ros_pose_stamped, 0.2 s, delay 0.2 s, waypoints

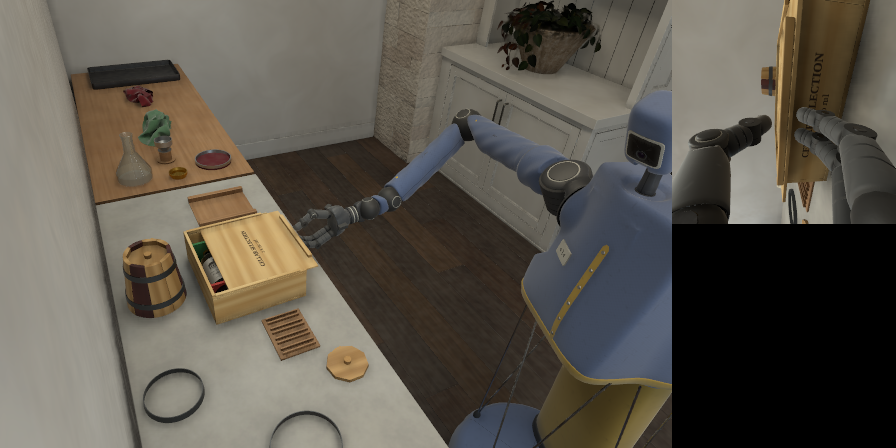R 814 -447 115, 93 36 -10, -10 -3 -99, 31, tips 0 -28 177, 15 26 178, -15 26 178. Base. Camera 887 858 1101, -12 -80 -59, -99 11 5
pose: {position: {x: 0.8142, y: -0.4472, z: 0.1154}, orientation: {x: -0.611, y: 0.421, z: -0.376, w: 0.555}}
gripper: {position: 0.0312}
thumb: {thumb_x: 0.0000, thumb_y: -0.0278, thumb_z: 0.1767}
index: {index_x: 0.0152, index_y: 0.0257, index_z: 0.1776}
middle: {middle_x: -0.0152, middle_y: 0.0260, middle_z: 0.1778}
base: {forward: 0.0000, left: 0.0000, turn_left: 0.000}

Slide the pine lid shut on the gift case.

pose: {position: {x: 0.7982, y: -0.4555, z: 0.1554}, orientation: {x: -0.627, y: 0.424, z: -0.368, w: 0.541}}
thumb: {thumb_x: 0.0000, thumb_y: -0.0281, thumb_z: 0.1768}
index: {index_x: 0.0152, index_y: 0.0257, index_z: 0.1774}
middle: {middle_x: -0.0152, middle_y: 0.0253, middle_z: 0.1776}
base: {forward: -0.0001, left: 0.0000, turn_left: -0.001}
